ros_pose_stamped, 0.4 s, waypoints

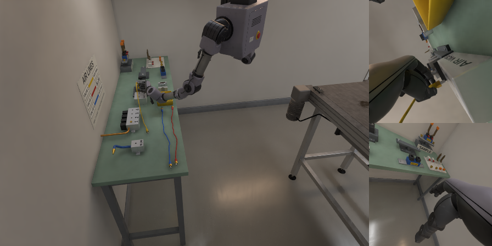R 482 -367 166, 0 0 -100, 100 0 0, 96, tips 15 -12 123, 26 105 124, 5 106 125, -11 40 66, -27 38 59. L 653 276 99, 95 25 -19, -26 96 -1, 8, tips 15 -34 124, 21 -57 125, 5 -57 125, -12 -43 55, -28 -40 51. Base. Camera -564 1253 904, 50 -62 -60, -79 -61 -4
right_pose: {position: {x: 0.4822, y: -0.3671, z: 0.1661}, orientation: {x: -0.707, y: -0.707, z: 0.000, w: 0.000}}
right_gripper: {position: 0.0960}
right_thumb: {thumb_x: 0.0150, thumb_y: -0.0123, thumb_z: 0.1230}
right_index: {index_x: 0.0259, index_y: 0.1054, index_z: 0.1244}
right_middle: {middle_x: 0.0050, middle_y: 0.1063, middle_z: 0.1253}
right_ring: {ring_x: -0.0113, ring_y: 0.0397, ring_z: 0.0662}
right_little: {little_x: -0.0271, little_y: 0.0377, little_z: 0.0595}
left_pose: {position: {x: 0.6526, y: 0.2756, z: 0.0990}, orientation: {x: -0.106, y: 0.764, z: 0.079, w: 0.632}}
left_gripper: {position: 0.0085}
left_thumb: {thumb_x: 0.0150, thumb_y: -0.0337, thumb_z: 0.1242}
left_index: {index_x: 0.0213, index_y: -0.0570, index_z: 0.1253}
left_middle: {middle_x: 0.0050, middle_y: -0.0574, middle_z: 0.1247}
left_ring: {ring_x: -0.0118, ring_y: -0.0434, ring_z: 0.0555}
left_little: {little_x: -0.0277, little_y: -0.0399, little_z: 0.0511}
base: {forward: 0.0000, left: 0.0000, turn_left: 0.000}

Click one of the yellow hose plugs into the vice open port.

right_pose: {position: {x: 0.4823, y: -0.3671, z: 0.1662}, orientation: {x: -0.707, y: -0.707, z: 0.000, w: 0.000}}
right_thumb: {thumb_x: 0.0150, thumb_y: -0.0120, thumb_z: 0.1231}
right_ring: {ring_x: -0.0112, ring_y: 0.0397, ring_z: 0.0661}
right_little: {little_x: -0.0267, little_y: 0.0375, little_z: 0.0599}
left_pose: {position: {x: 0.6524, y: 0.2757, z: 0.1001}, orientation: {x: -0.106, y: 0.764, z: 0.079, w: 0.632}}
left_gripper: {position: 0.0000}
left_thumb: {thumb_x: 0.0169, thumb_y: -0.0478, thumb_z: 0.1202}
left_index: {index_x: 0.0203, index_y: -0.0489, index_z: 0.1223}
left_middle: {middle_x: 0.0050, middle_y: -0.0524, middle_z: 0.1227}
left_ring: {ring_x: -0.0116, ring_y: -0.0435, ring_z: 0.0555}
left_little: {little_x: -0.0275, little_y: -0.0400, little_z: 0.0510}
base: {forward: 0.0000, left: 0.0002, turn_left: 0.000}
